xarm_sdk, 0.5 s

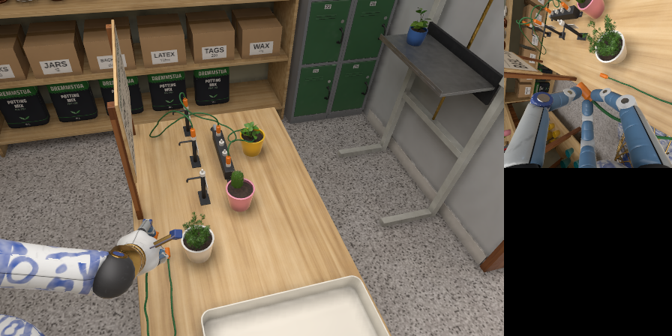R 492 175 199, 22 67 -71, -22 -67 -71, 13, tips 0 -19 146, 10 8 146, -10 5 146. Base. Camera 543 -351 953, 23 66 -71, 96 -28 5
arm.set_servo_cartesian([491.6, 175.1, 199.5, -134.9, 0.0, -18.3])
arm.set_gripper_position(77)
arm.move_thumb(0.0, -19.4, 146.3)
arm.move_index(10.1, 7.7, 146.2)
arm.move_middle(-10.0, 5.0, 146.0)
base.move(0.0, 0.0, 0.0)

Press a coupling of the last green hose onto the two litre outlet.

arm.set_servo_cartesian([494.0, 163.0, 212.8, -134.9, 0.1, -18.2])
arm.set_gripper_position(0)
arm.move_thumb(0.0, -19.3, 146.3)
arm.move_index(4.5, 7.5, 144.2)
arm.move_middle(-4.5, 3.8, 143.5)
